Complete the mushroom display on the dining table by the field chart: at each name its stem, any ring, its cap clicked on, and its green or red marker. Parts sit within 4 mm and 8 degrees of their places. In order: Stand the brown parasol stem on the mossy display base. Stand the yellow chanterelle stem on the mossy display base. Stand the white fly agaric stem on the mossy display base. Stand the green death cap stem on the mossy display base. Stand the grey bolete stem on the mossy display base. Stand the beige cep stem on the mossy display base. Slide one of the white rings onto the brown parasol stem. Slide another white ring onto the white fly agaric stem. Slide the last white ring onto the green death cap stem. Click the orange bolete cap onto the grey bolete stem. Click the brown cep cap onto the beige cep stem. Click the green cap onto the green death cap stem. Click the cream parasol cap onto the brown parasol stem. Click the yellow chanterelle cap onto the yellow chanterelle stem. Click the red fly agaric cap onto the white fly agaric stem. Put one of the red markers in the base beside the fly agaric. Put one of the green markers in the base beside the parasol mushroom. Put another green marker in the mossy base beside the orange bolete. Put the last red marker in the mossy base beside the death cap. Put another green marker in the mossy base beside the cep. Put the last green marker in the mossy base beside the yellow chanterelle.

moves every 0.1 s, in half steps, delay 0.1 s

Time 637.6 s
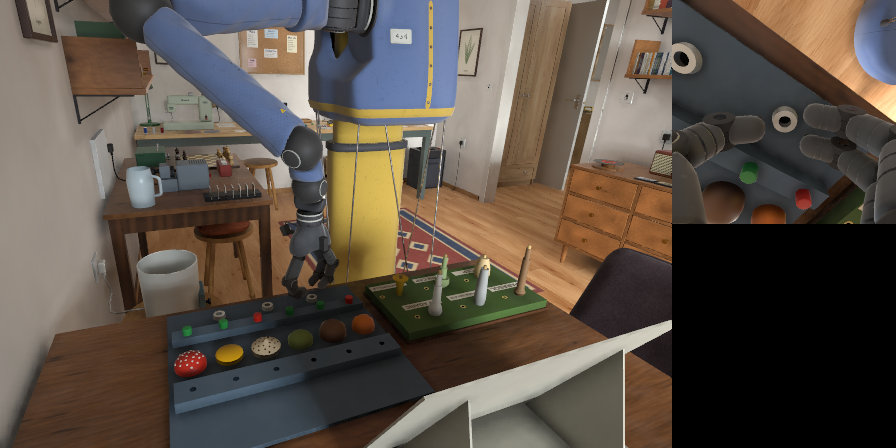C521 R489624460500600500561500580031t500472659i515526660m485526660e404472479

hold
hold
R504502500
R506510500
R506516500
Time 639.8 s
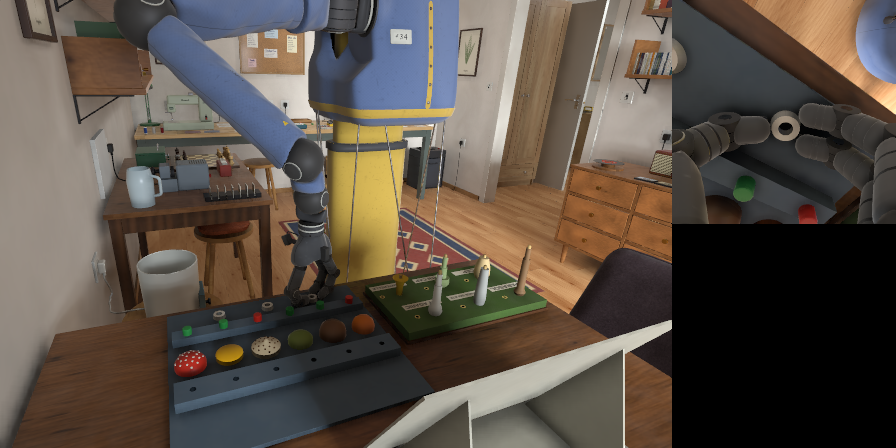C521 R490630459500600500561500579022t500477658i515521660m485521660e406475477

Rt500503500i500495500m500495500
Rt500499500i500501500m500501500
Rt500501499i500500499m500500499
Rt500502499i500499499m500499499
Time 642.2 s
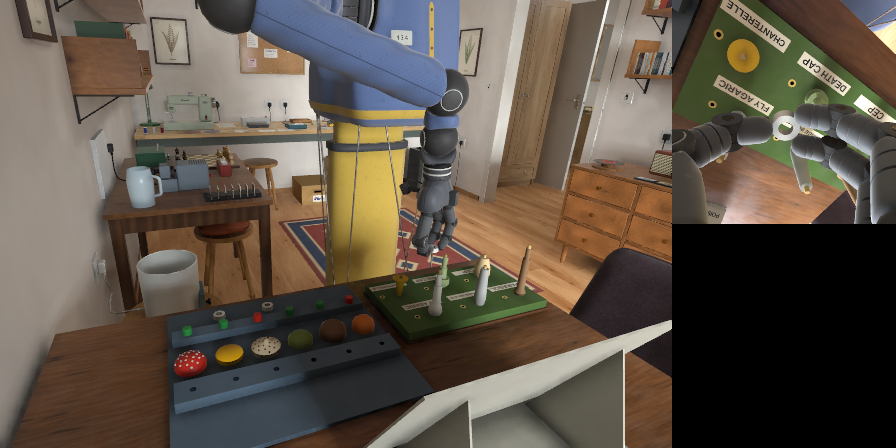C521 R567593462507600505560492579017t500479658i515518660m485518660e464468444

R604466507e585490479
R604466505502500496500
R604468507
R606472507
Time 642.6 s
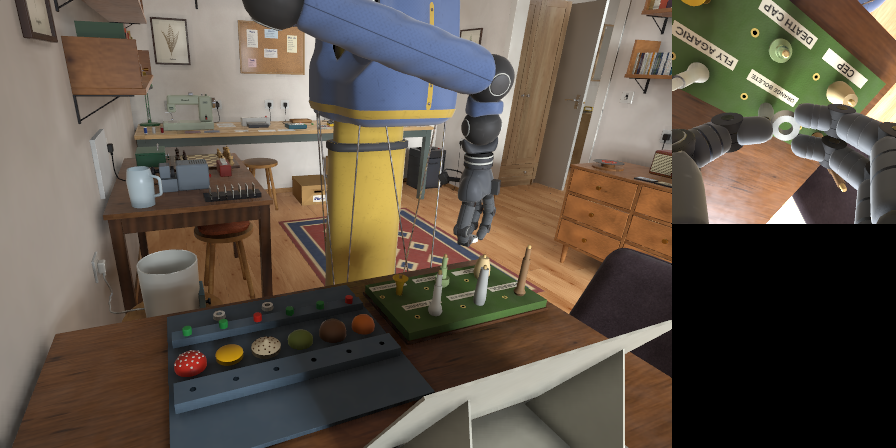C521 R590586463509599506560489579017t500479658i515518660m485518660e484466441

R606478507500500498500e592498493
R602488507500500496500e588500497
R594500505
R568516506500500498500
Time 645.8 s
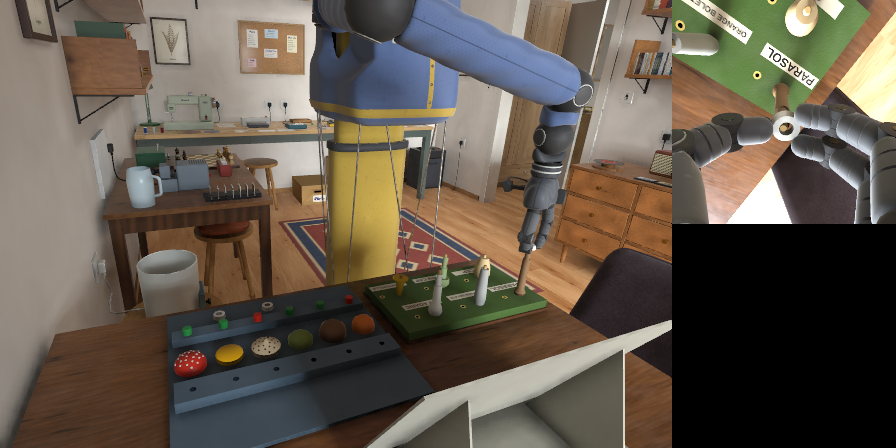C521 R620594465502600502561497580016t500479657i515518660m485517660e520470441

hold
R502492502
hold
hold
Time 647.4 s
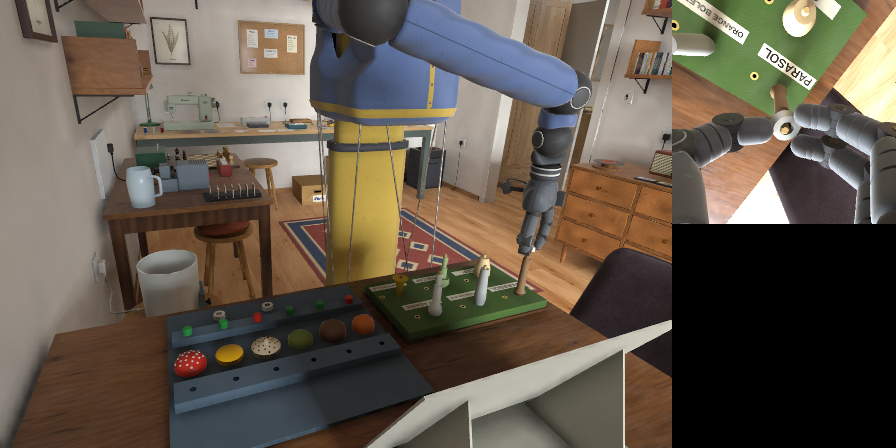C521 R620594465506600507560491579016t500479657i515518660m485517660e514472441

R500506502514500484500
R498508502516500484500
R500506502514500486500
R500508502510502488500
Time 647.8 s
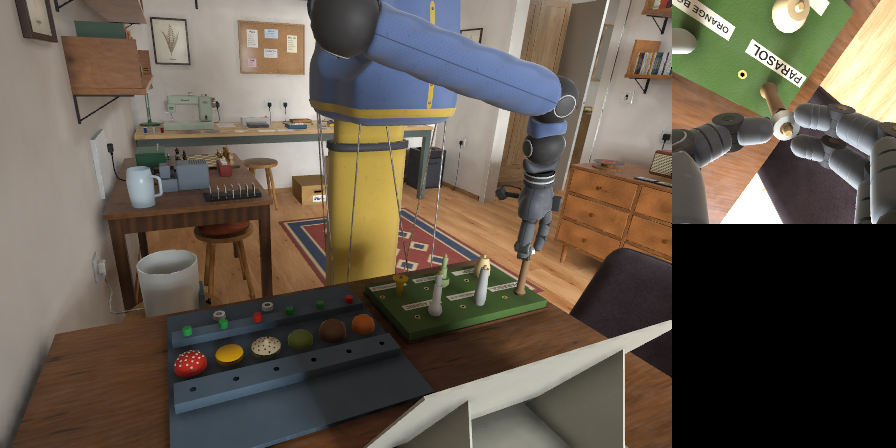C521 R620596465517597517558477578016t500479657i515518660m485517660e503478441

R502508504
R502508502502500498500
R502508504
R500508504
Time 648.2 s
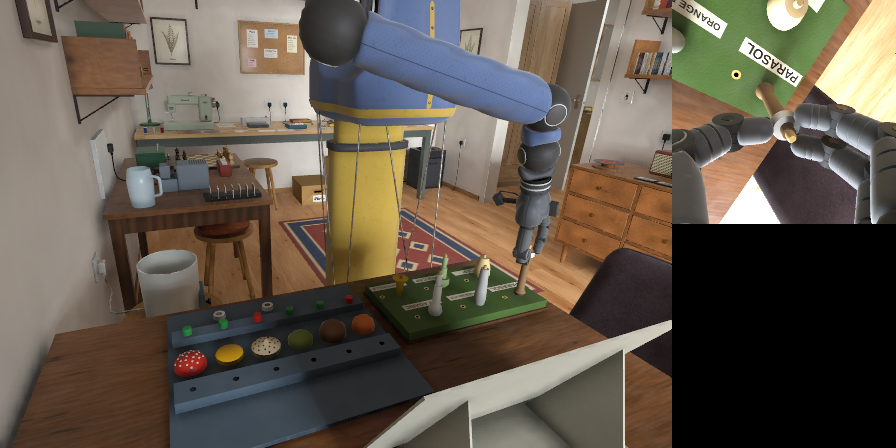C521 R620598465519596519558473577016t500479657i515518660m485517660e501481442

R500508502
R500508502
hold
hold
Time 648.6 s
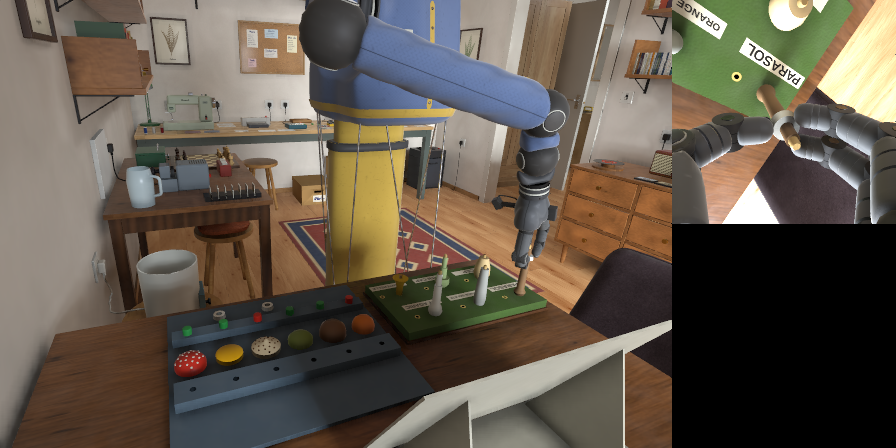C521 R620600465520596519558473577016t500479657i515518660m485517660e501482442

hold
Rt500501500
Rt500501500i500499500m500499500
Rt500499500i500501500m500501500
Rt500497500i500503500m500503500
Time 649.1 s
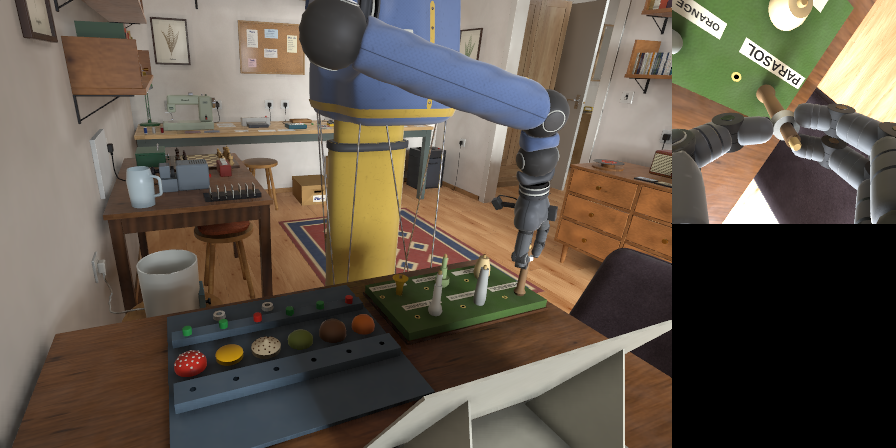C521 R620600465520596519558473577016t500479658i515518660m485518660e501482442

Rt500496500i500504500m500504500
Rt500495500i500506500m500506500
Ri500506500m500506500
hold
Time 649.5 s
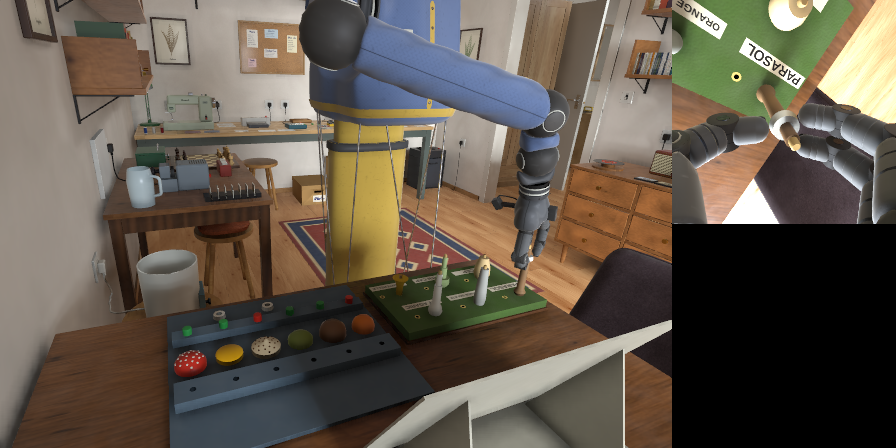C521 R620600465520596519558473577027t500474658i515524660m485523660e501482442

Rt500499501
Rt500499501
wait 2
R502494502
R502482502
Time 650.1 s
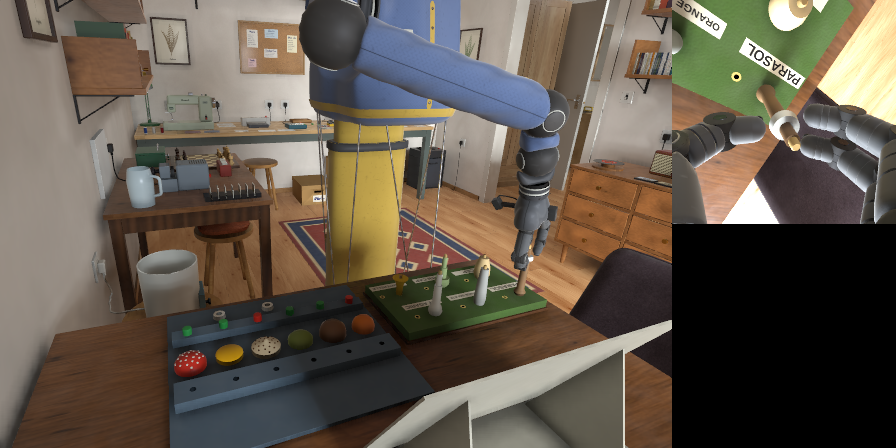C521 R620600465520596519558473577031t500472659i515526660m485526660e501482442

R500468502
R496454504e494468494
R488446502e486466494
R466448497498500502500e464466495
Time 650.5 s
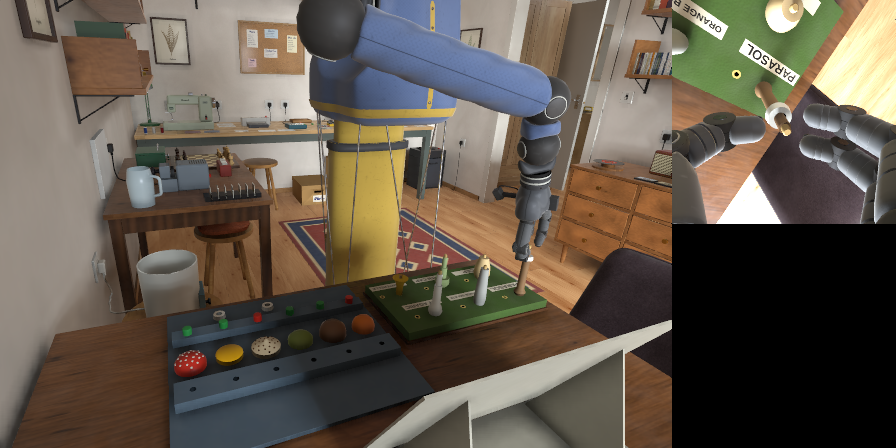C521 R619591465520596519558473577031t500472659i515526660m485526660e498476441

R438464496
R416480495498500504500
R402494493498500504500
R398506491498500504500
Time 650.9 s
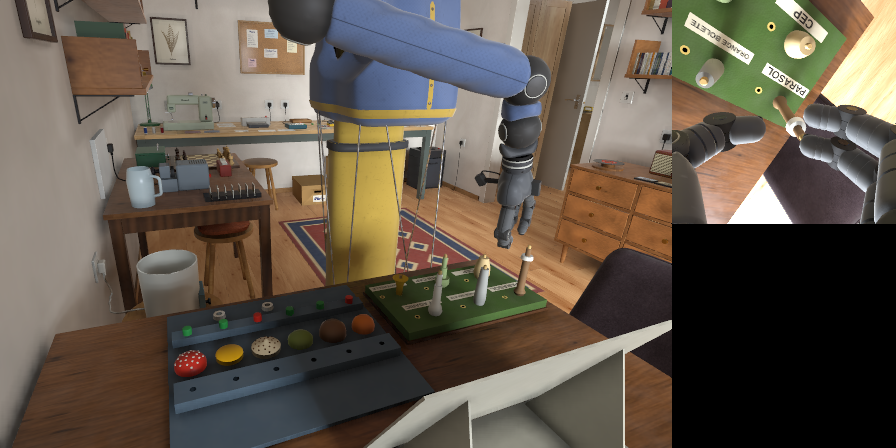C521 R602586463518597517559476577031t500472659i515526660m485526660e483472441

R396512491498500504500e410494515
R400516493496500504500e416492516
R400516493496500504500e415496521
R400518493498500506500e417500522
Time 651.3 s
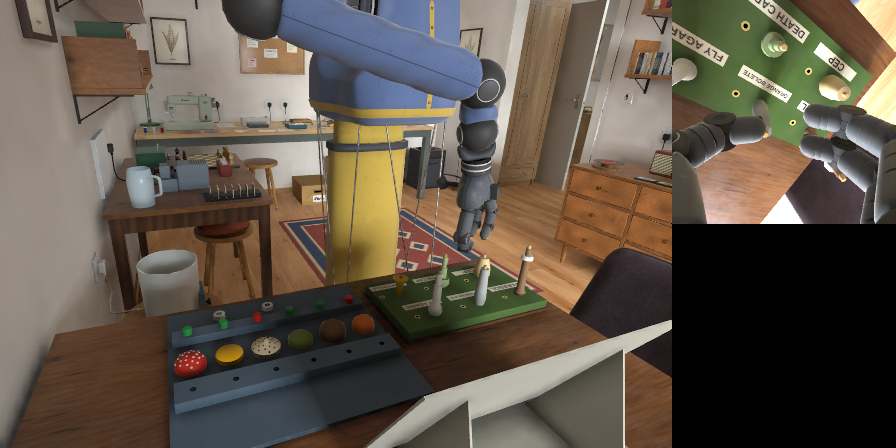C521 R579590461516598514559479578031t500472659i515526660m485526660e463470445

R398518491496500506500e419496524
R400520493
R400518493496500504500
R400518493496500506500
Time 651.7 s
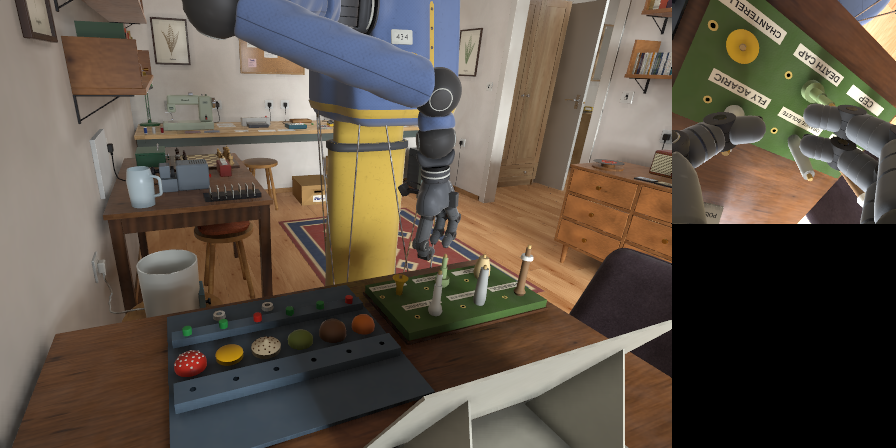C521 R556594458513598512560483578031t500472659i515526660m485526660e445470451

R400518493494500506500e427492534
R400518491494500506500
R400518491
R400520493496500504500
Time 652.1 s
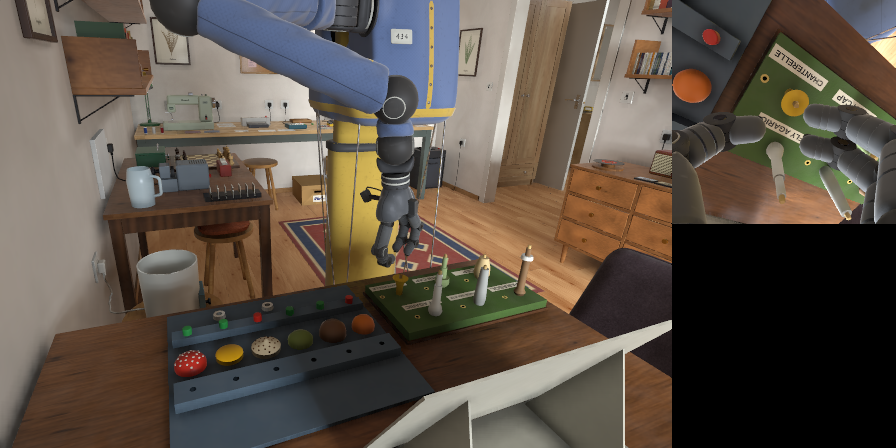C521 R534599456509599509560487579031t500472659i515526660m485526660e428469460

R400518491494500506500
R402516491e435494546
R400518493496500504500e433492550
R400518493494500506500e437494550
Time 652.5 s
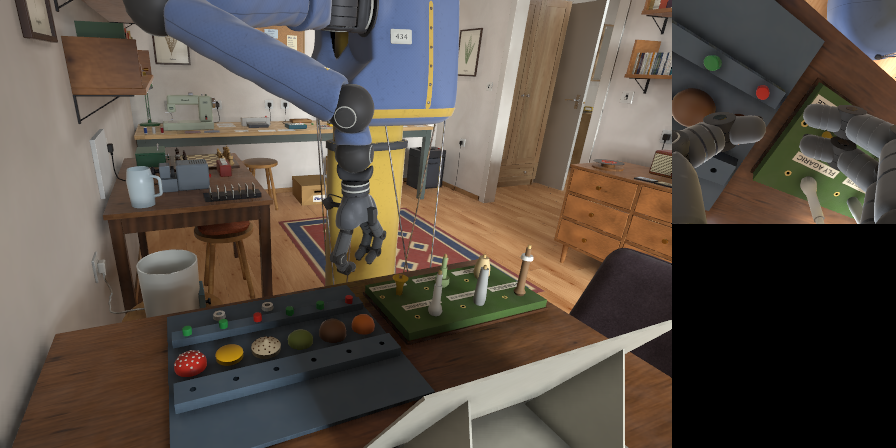C521 R512604453506600506561491579031t500472659i515526660m485526660e413468470

R400518491e438498554
R400520491496500504500e438496556
R398524493496500504500e442496556
R402526491496500504500e450498552
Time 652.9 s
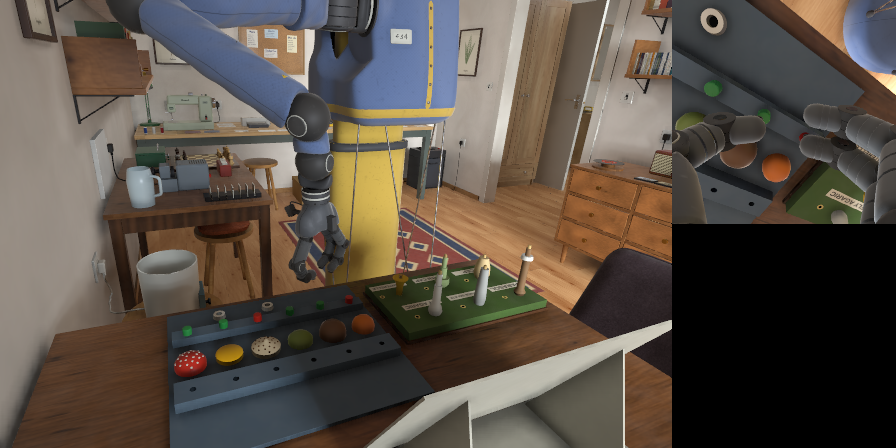C521 R489609451503600503561495579031t500472659i515526660m485526660e400467482

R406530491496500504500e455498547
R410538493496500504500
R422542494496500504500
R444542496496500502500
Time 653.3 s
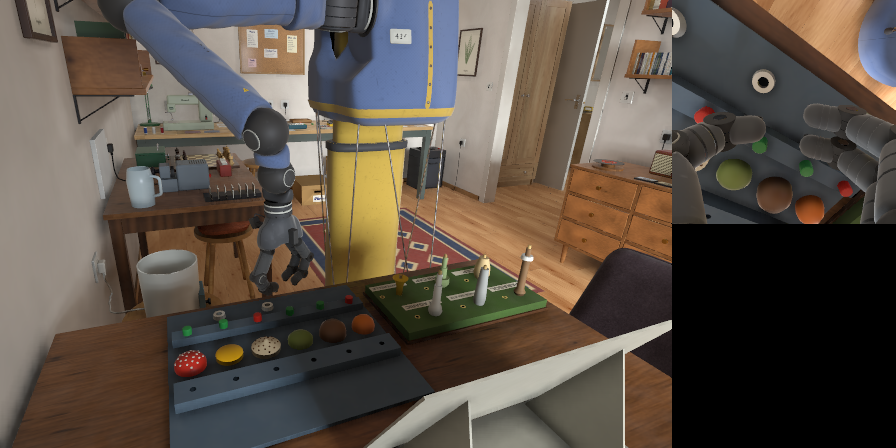C521 R469617449501600502561498580031t500472659i515526660m485526660e392467491

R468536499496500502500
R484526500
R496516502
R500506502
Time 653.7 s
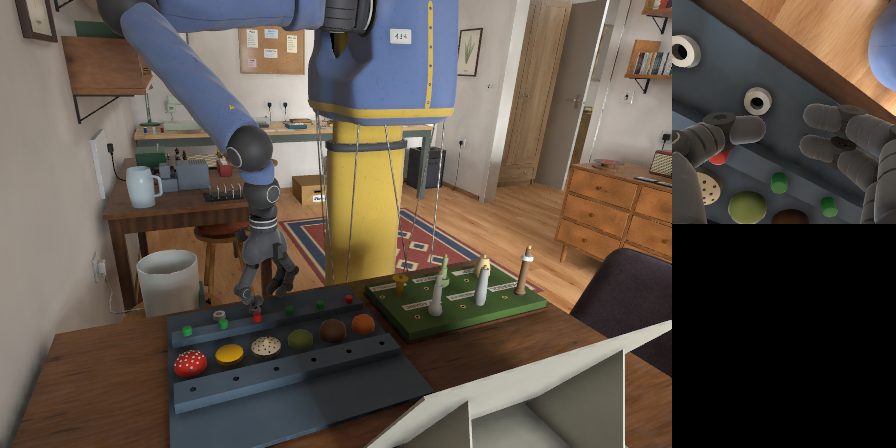C521 R465624448500600501561500580031t500472659i515526660m485526660e392469491

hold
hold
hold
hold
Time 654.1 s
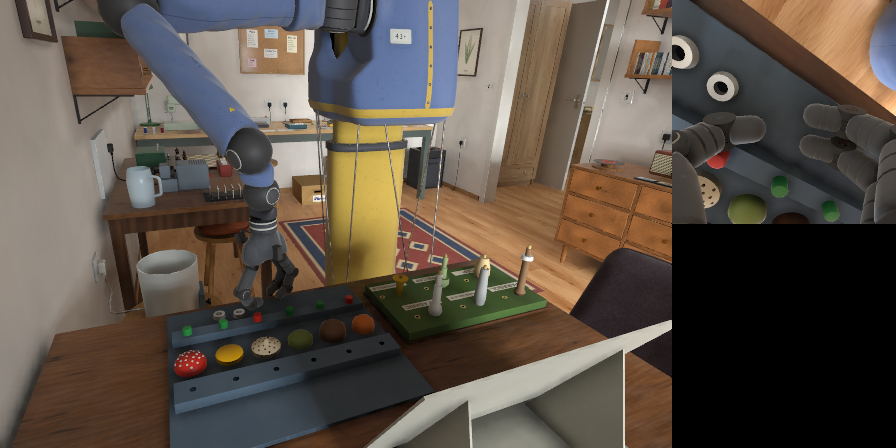C521 R464625449500600500561500580031t500472659i515526660m485526660e392469491

R500488500
R496478498500502500500
R480470491500504500500
R463470483500504500500
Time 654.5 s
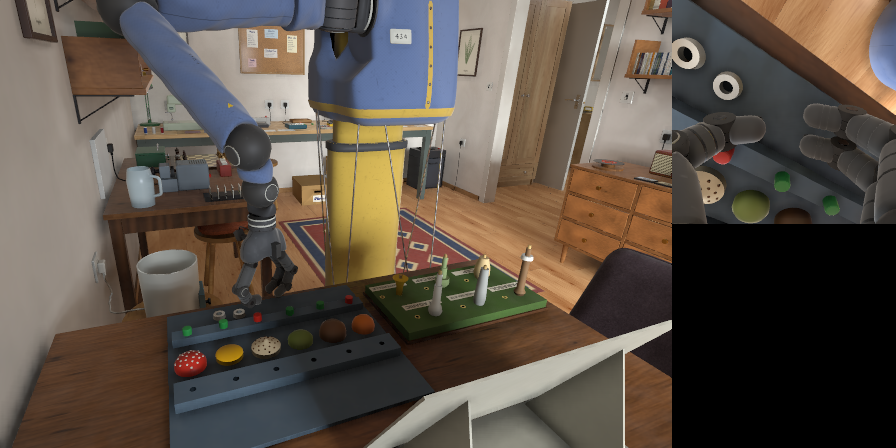C521 R463621447500600500562500579031t500472659i515526660m485526660e390468493

R447482474500504500500
R443498470500506500500
R453512477e496496504
R472520487498502500500
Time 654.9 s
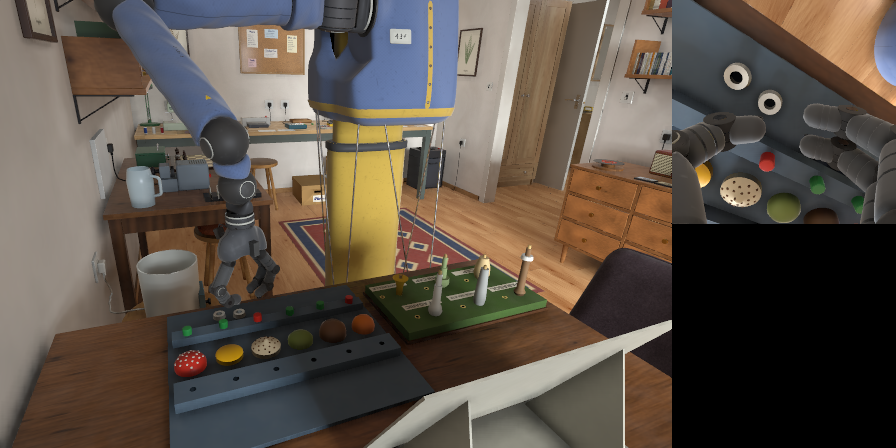C521 R451621442500600501564499577031t500472659i515526660m485526660e387466497

R488518494
R496512500
R500504502
hold
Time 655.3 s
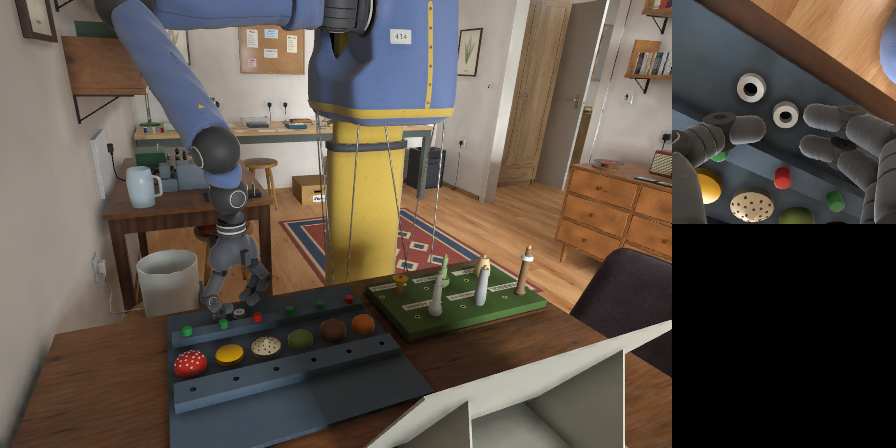C521 R450624441500600500564500577031t500472659i515526660m485526660e387467496

R500496504500502500500
hold
hold
R502504502
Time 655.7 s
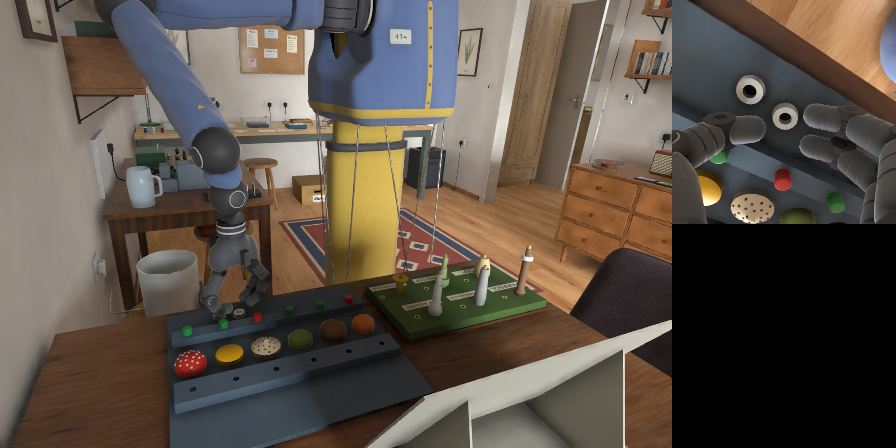C521 R449624441500600500565500576031t500472659i515526660m485526660e387467497

R500512502
R500516504
R502516504
R502514502
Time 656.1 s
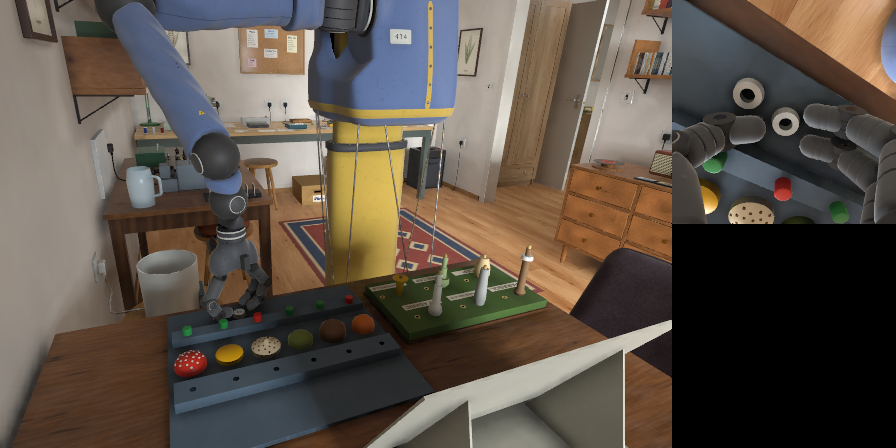C521 R449628441500600500565500576031t500472659i515526660m485526660e388468495

R502508502
R500502502
hold
hold
hold
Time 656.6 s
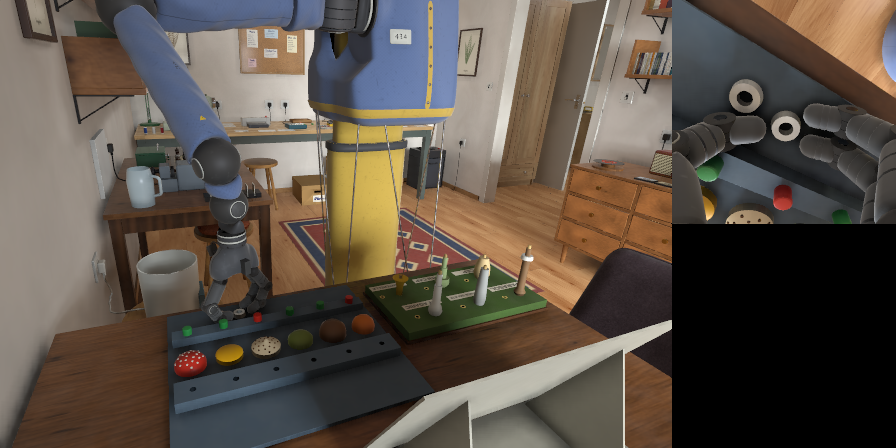C521 R449629441500600500565500576031t500473658i515526660m485526660e389469495

Rt500505500i500495500m500495500
hold
Rt500505500m500495500
Ri500495500m500495500
Rt500502500i500495500m500495500
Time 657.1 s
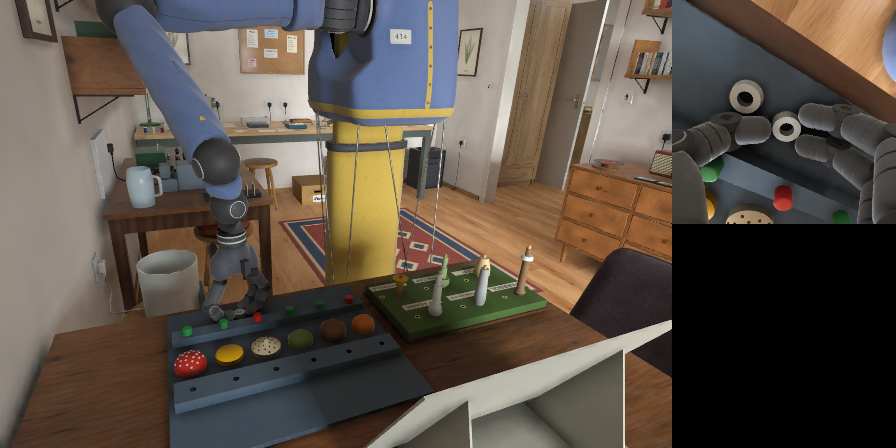C521 R449629441500600500565500576020t500478658i515521660m485520660e389469495

Rt500502500i500495500m500495500
Rt500499500i500500499m500500499
Rt500501499i500499499m500499499
hold
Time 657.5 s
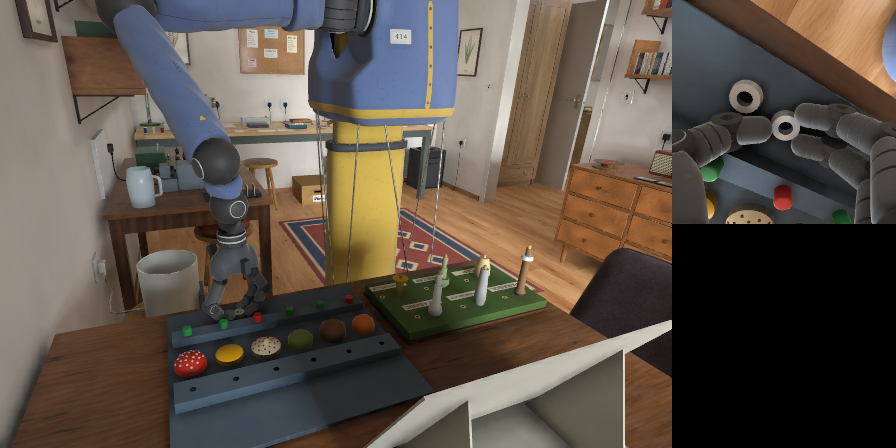C521 R449629441500600500565500576018t500478658i515519660m485518660e389469495

Rt500503499i500498500m500498500
R502490502
R502480502i500497499
R504464502m500497499
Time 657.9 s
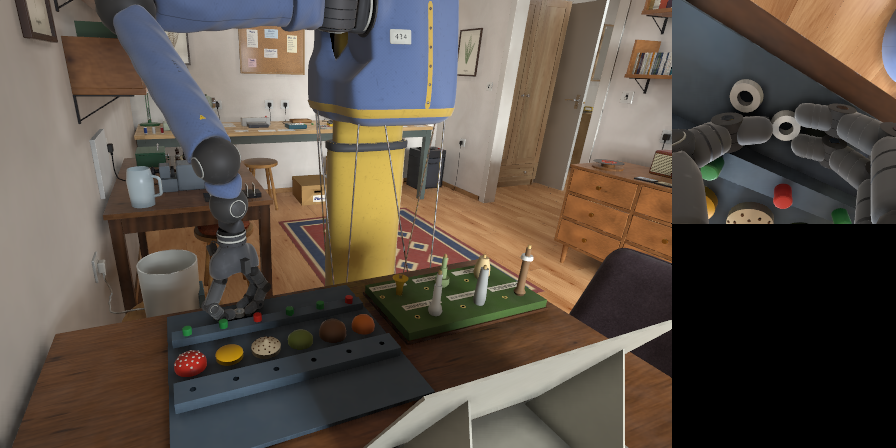C521 R449628441500600500565500576017t500479658i515518660m485518660e388468495

R510446504
R528434503
R552432502
R578440502502500500500e519488471
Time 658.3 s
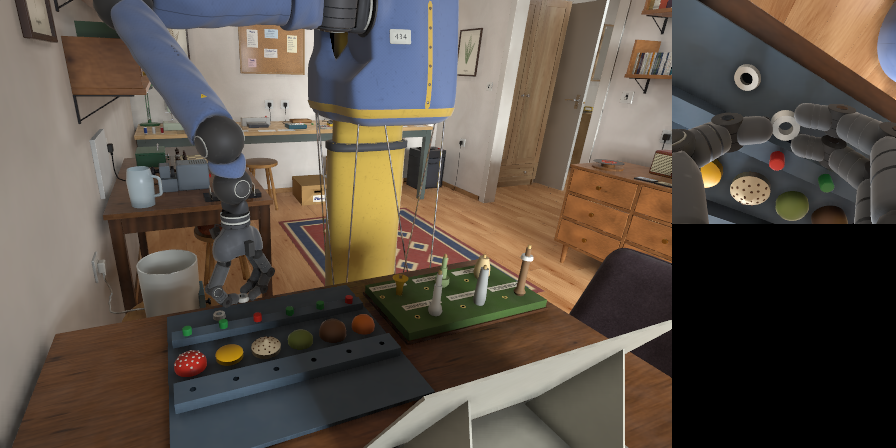C521 R455615441501600499565500576017t500479658i515518660m485518660e386465498

R592448501502500498500
R600456501504500498500
R602462503
R602464501502500498500
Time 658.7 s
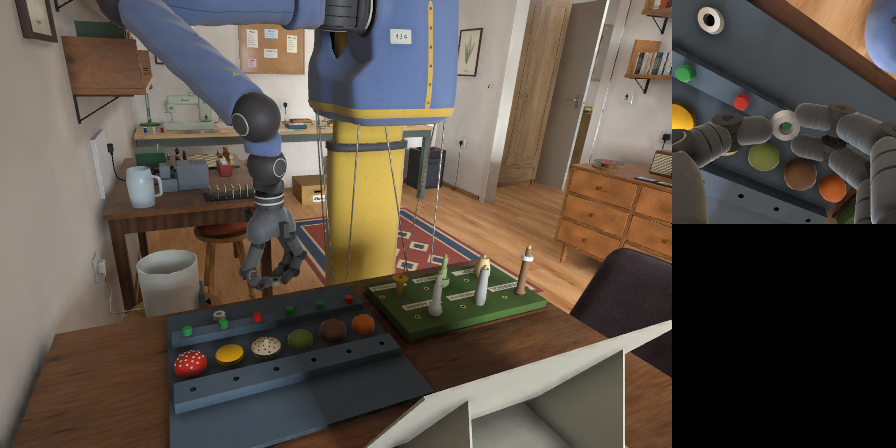C521 R476606441502600501565498576017t500479658i515518660m485518660e394465488

R602468503502500496500e550500446
R604470503e554500444
R604470501502498498500e560500442
R602470503502498498500e560502446
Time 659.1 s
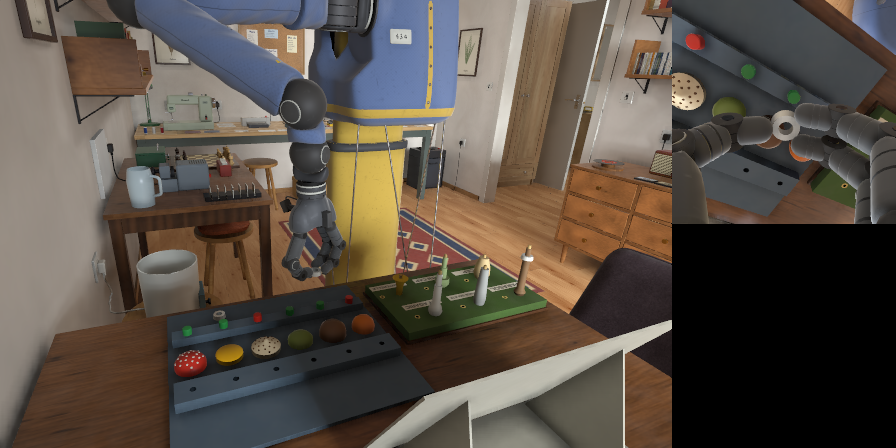C521 R498600441504600502565496576017t500479658i515518660m485518660e406464476

R604470503502500496500e562500448
R602472503504500496500e563498450
R602470501
R602470503502500498500
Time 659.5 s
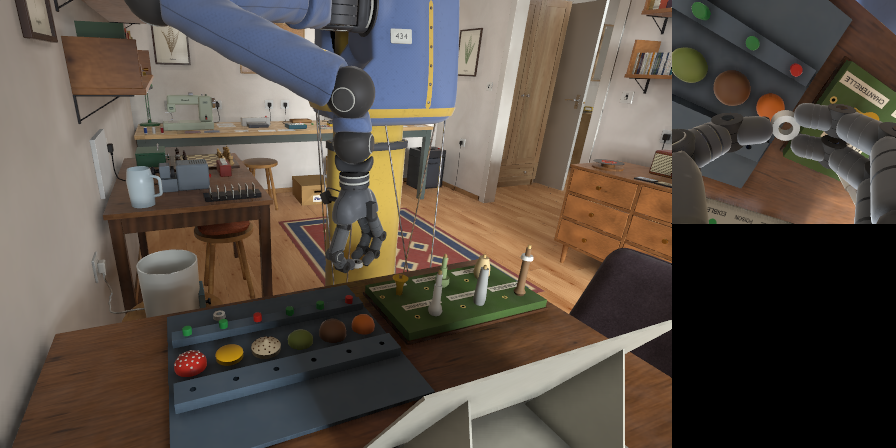C521 R521594441506600503565493576017t500479658i515518660m485518660e420464464

R604472503502500496500
R604476503e575498456
R604480501
R602488501500500498500
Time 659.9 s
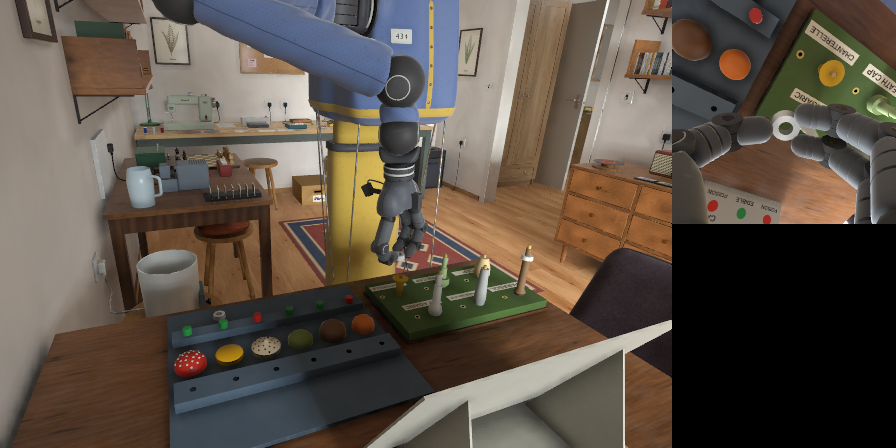C521 R543589441508600504564492576017t500479658i515518660m485518660e438464454

R598498503500500496500
R578512504
R552524502500500498500
R528530503e530518491
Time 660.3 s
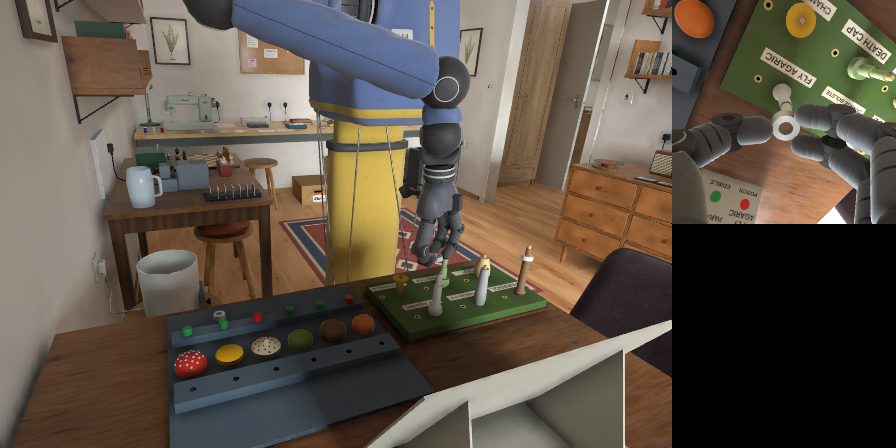C521 R560592441509599505564490576017t500479658i515518660m485518660e452468448

R510524502
R502512502
hold
hold
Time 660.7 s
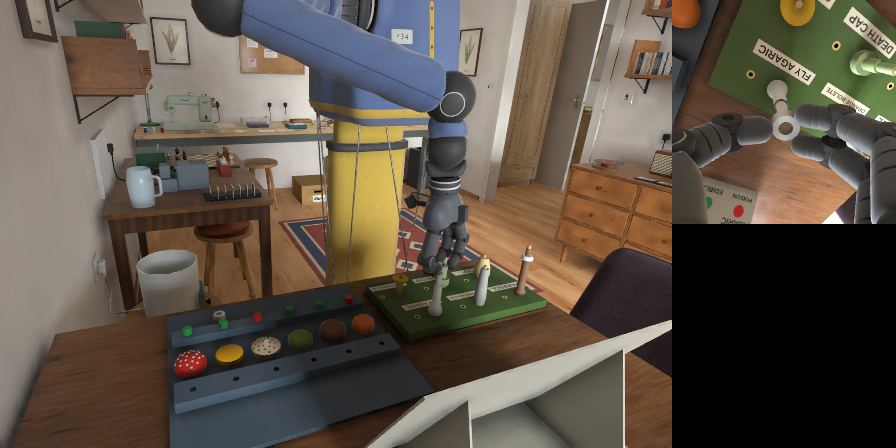C521 R562596441510599505564490576017t500479658i515518660m485518660e454469448

hold
R502502502498500504500
R500506502496500508500
R500508504494500508500
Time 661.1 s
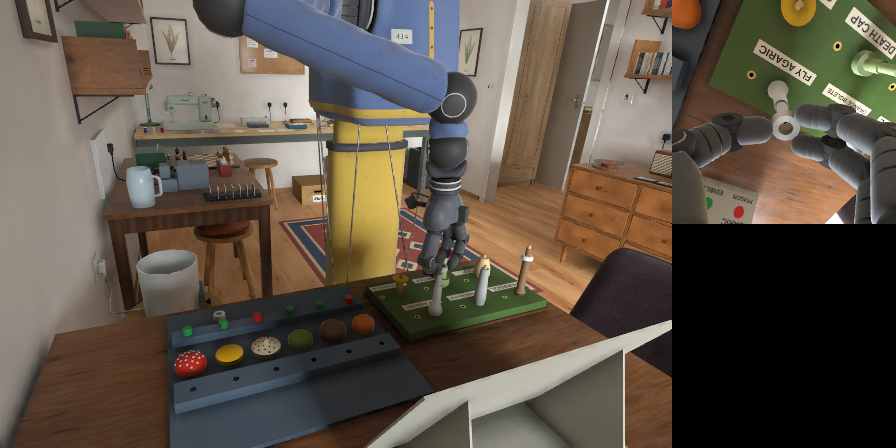C521 R562597441507600504565493576017t500479658i515518660m485518660e456469447

R500508504494500508500
R500504504
hold
hold
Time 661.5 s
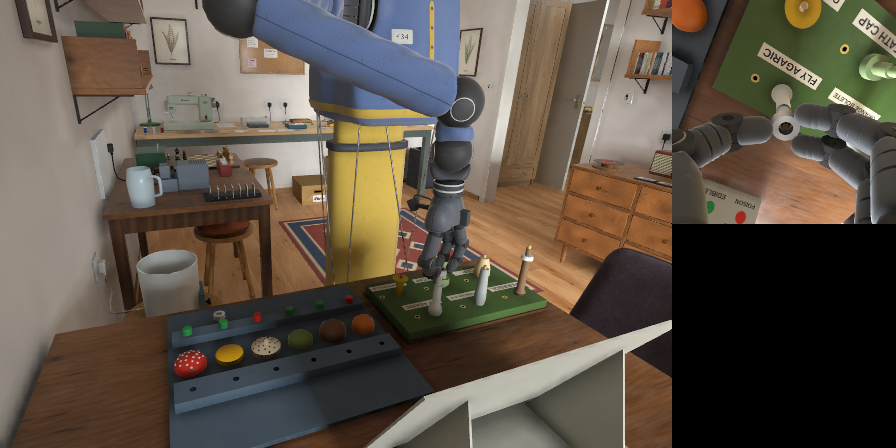C521 R561598441504600501565497576017t500479658i515518660m485518660e459470446

hold
R502498502
hold
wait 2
R502498504
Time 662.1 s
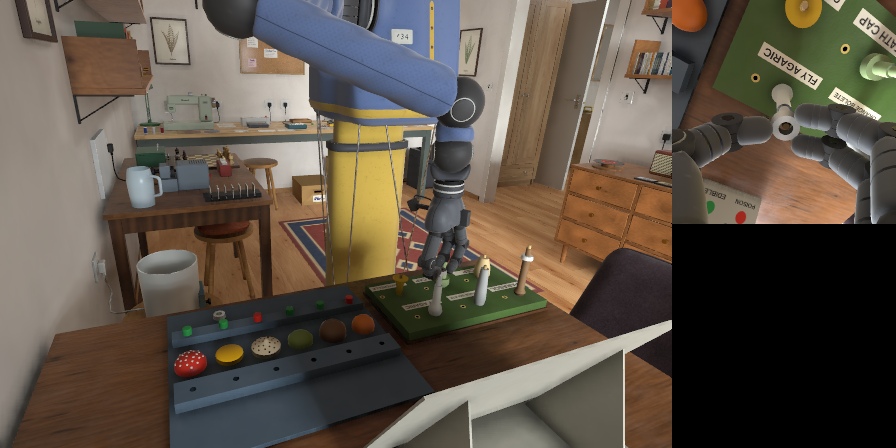C521 R561599441504600501565497576017t500479658i515518660m485518660e459470446

R502502504
R500506502
R500508502t500502500i500497499m500496498
R500508502
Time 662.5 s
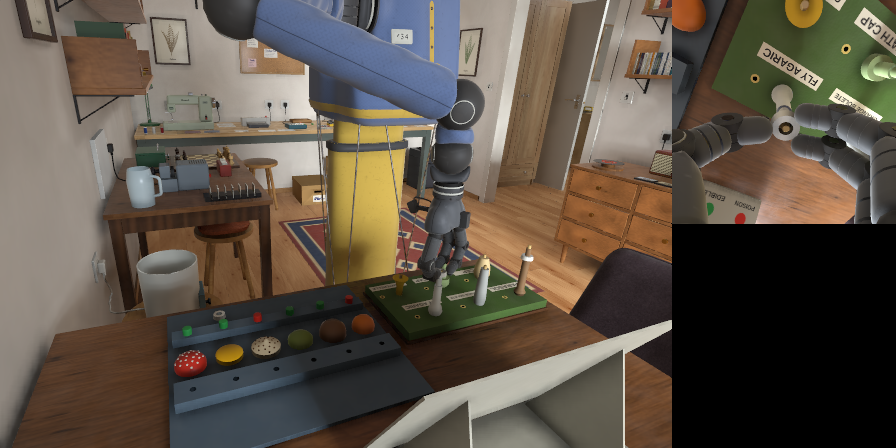C521 R561600441504600501565497576017t500479658i515518660m485517660e460471446

R502508504
R502508504
R502508502
R500506502
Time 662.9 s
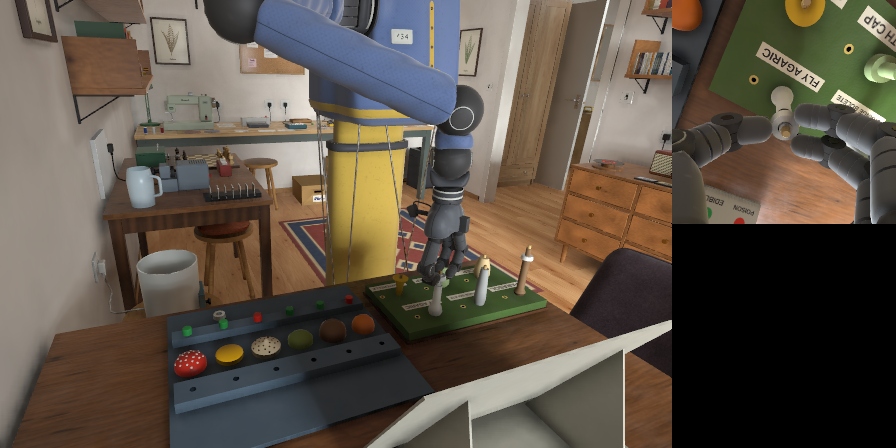C521 R562603441503600501565497576017t500478659i515518660m485517660e460472446

R500506504
R500506504
R502508502
R502508502
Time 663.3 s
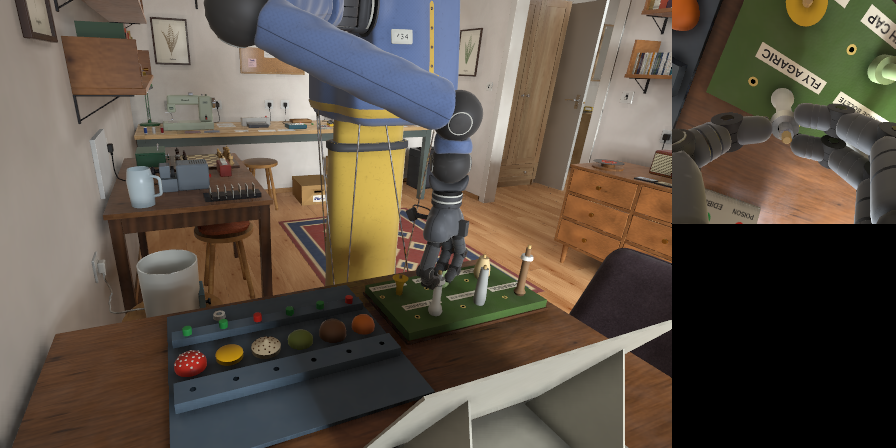C521 R561605441504600501565497576017t500478659i515518660m485517660e460474446

R500508502
R500504502
hold
hold
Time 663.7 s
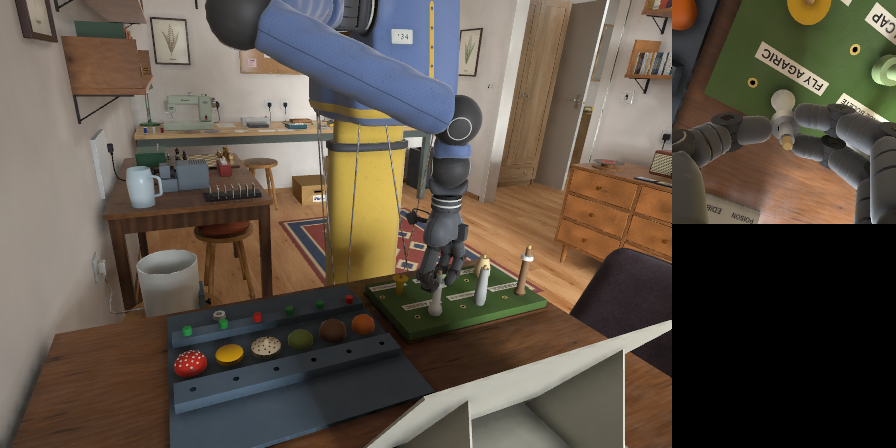C521 R561606441503600501565497576017t500478659i515518660m485517660e460474446

Ri500498499m500498499
Rt500501500i500499500m500499500
Rt500499500i500501500m500501500
Rt500498500i500502500m500502500
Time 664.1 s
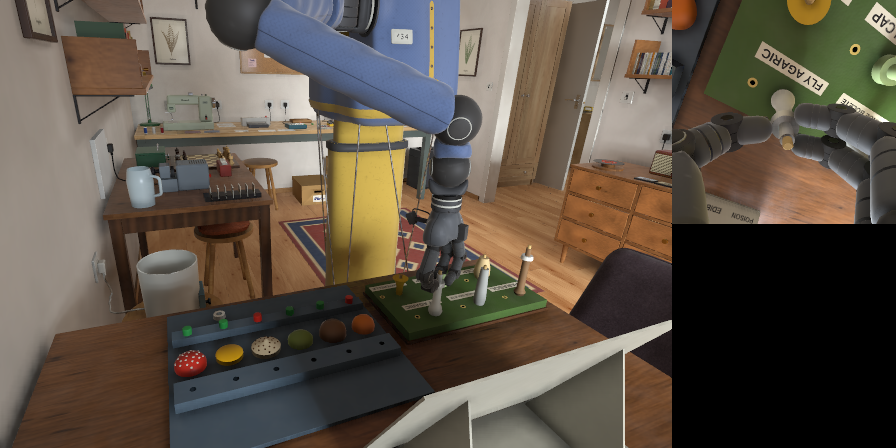C521 R561606441504600501565497576018t500478659i515518660m485518660e460474446

Rt500496500i500504500m500504500
Rt500495500i500505500m500505500
Ri500506500m500507500
hold
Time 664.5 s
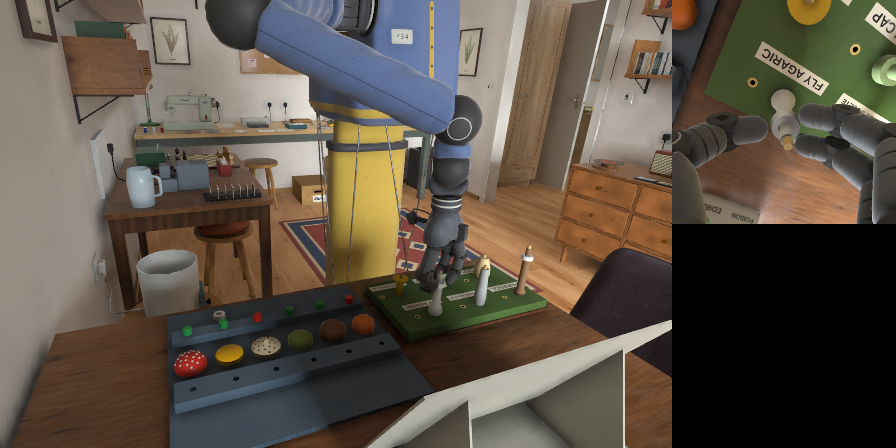C521 R561606441504600501565497576028t500473659i515523660m485523660e460474446

hold
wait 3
R502494504
R502484504
R500468502
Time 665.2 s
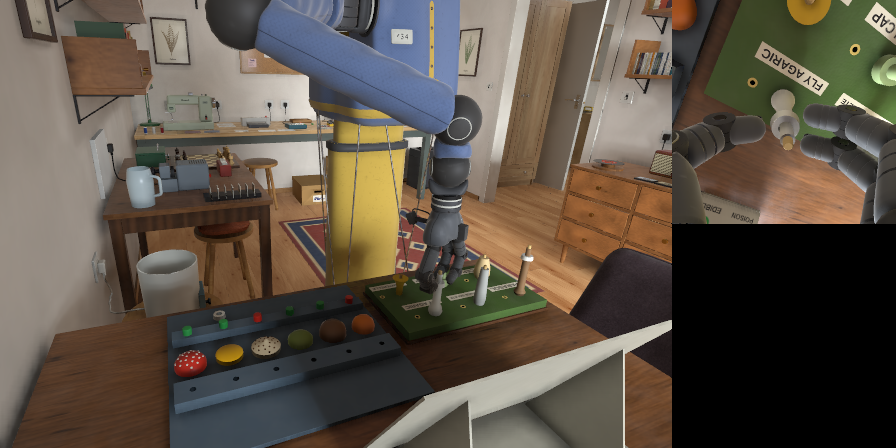C521 R562606441504600501565497576031t500472659i515526660m485526660e460474446

R500448502e494470498
R496436502500500502500e490460498
R478440501
R454454501
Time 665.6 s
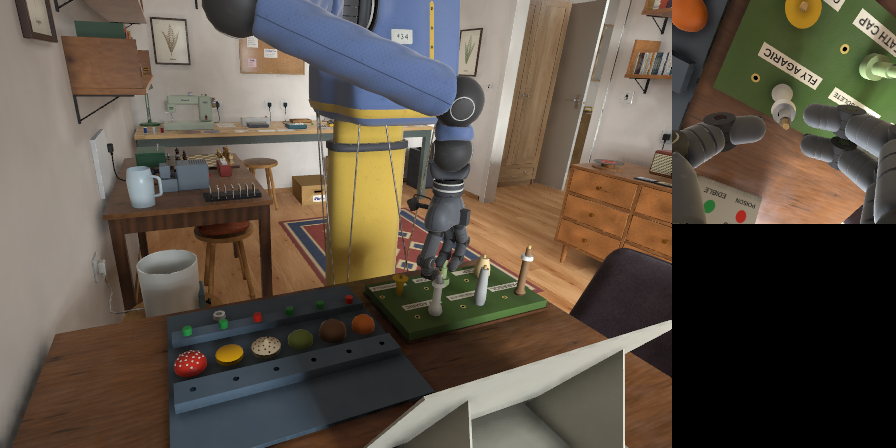C521 R561595441503600501565497576031t500472659i515526660m485526660e457467447

R424474502
R404488501
R396502501500498500500e407492541
R396510501
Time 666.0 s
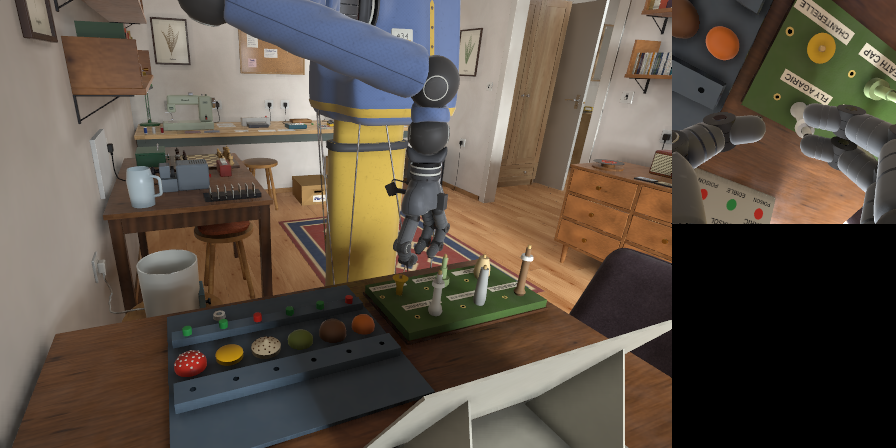C521 R543590440503600501565497576031t500472659i515526660m485526660e438464454

R398516499500498502500
R394520501
R396520501e418498552
R396522501498500502500
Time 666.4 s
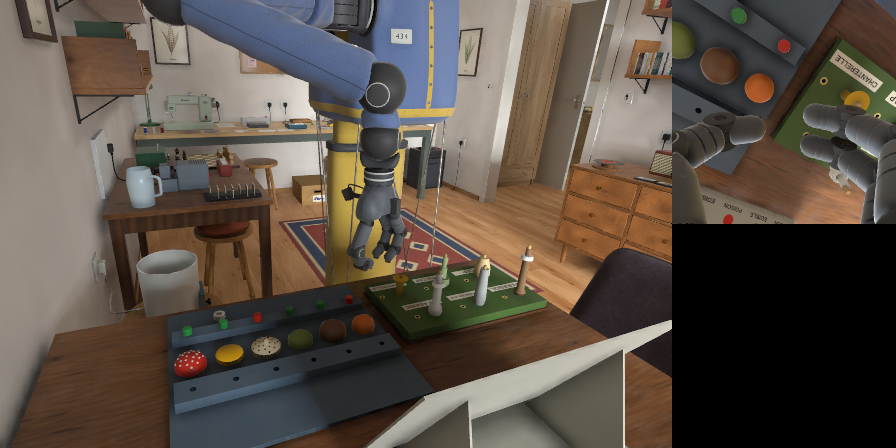C521 R520595440502600501563497577031t500472659i515526660m485526660e420464464

R396520499498498502500
R396522501
R396522501
R396522501498498502500e434496560
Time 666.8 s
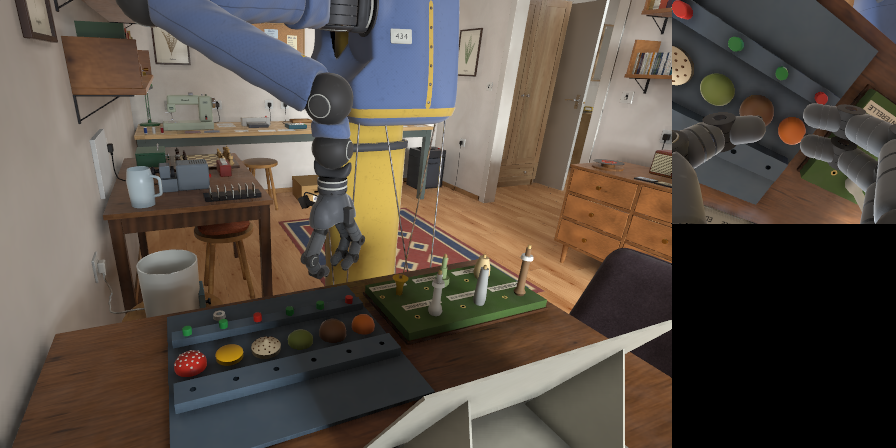C521 R497600440502600501563498578031t500472659i515526660m485526660e404464477

R396520499e442496558
R398520497e444494558
R396522499
R396522499498498500500
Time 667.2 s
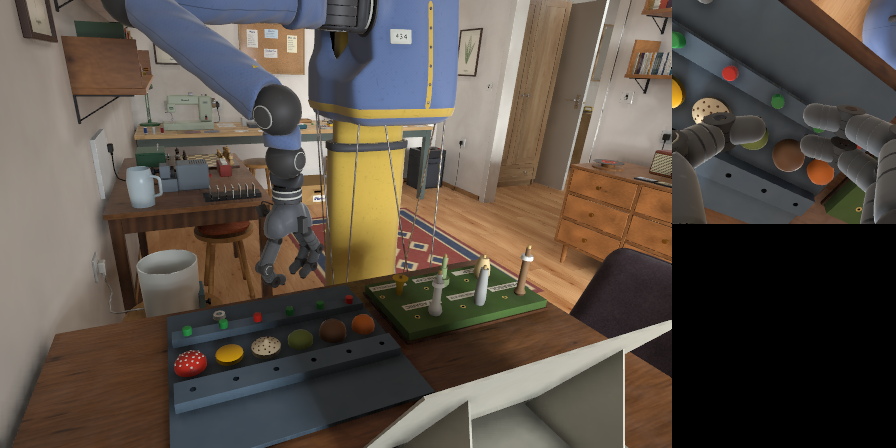C521 R474605439501600501562499578031t500472659i515526660m485526660e393463489

R396528501
R400532501
R406540501498500502500
R418544498
